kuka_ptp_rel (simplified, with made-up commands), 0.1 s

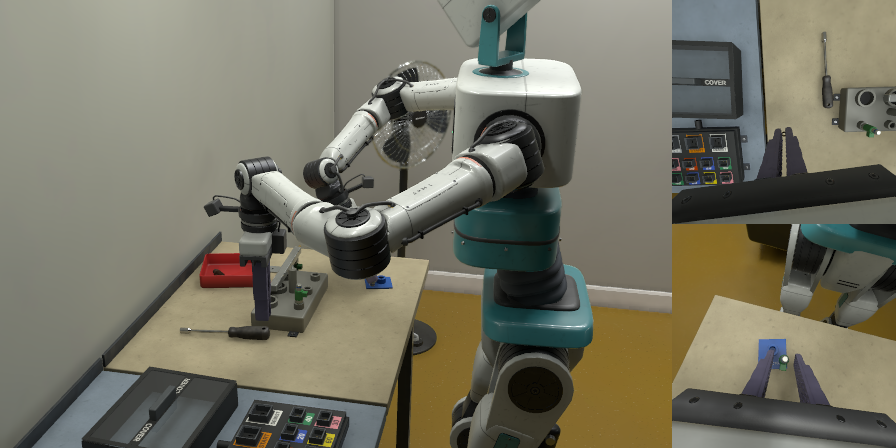R joints 78 33 -107 96 -78 80 -124, 321 -146 811, -45 1 -89, -6 100 4, 37. L joints 69 49 -73 101 -103 94 55, 465 244 903, 0 0 -100, 8 -100 0, 7. Torso joints 393. Base. Camera 91 1486 1588, 17 -91 -37, -98 -19 0

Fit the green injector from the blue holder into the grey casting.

R: GRIP(0.0)
L: GRIP(0.0)
